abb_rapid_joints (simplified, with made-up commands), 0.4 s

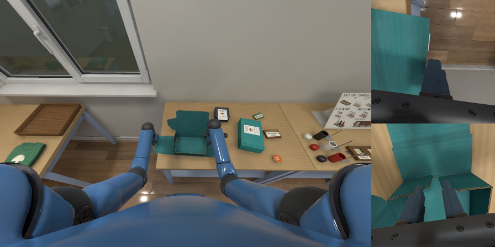R joints -7 11 88 0 -98 -81, 504 -164 80, 2 0 -100, -100 4 -2, 32. L joints 3 16 69 -2 -84 -10, 524 247 11, 1 4 -100, 13 99 4, 0. Torso joints 825. Base. Head 0 55. Camera 97 1 890, 57 0 -82, 0 -100 0
T_ROB_R: MoveAbsJ [-7.0,11.1,87.7,-0.3,-97.7,-80.8], v10, fine, tool0;
T_ROB_R: g_MoveTo 32.3;
T_ROB_L: MoveAbsJ [3.0,15.6,69.0,-2.1,-84.2,-10.4], v10, fine, tool0;
T_ROB_L: g_MoveTo 0.0;
Set_torso [825.0];
Set_base [0.0,0.0,0.0];
Set_head [0.1,55.1];

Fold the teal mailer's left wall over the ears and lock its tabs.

T_ROB_R: MoveAbsJ [-6.8,11.6,84.8,0.1,-96.3,-81.2], v30, fine, tool0;
T_ROB_R: g_MoveTo 34.2;
T_ROB_L: MoveAbsJ [2.1,16.0,68.7,-2.2,-84.4,-9.6], v20, fine, tool0;
T_ROB_L: g_MoveTo 0.3;
Set_torso [824.1];
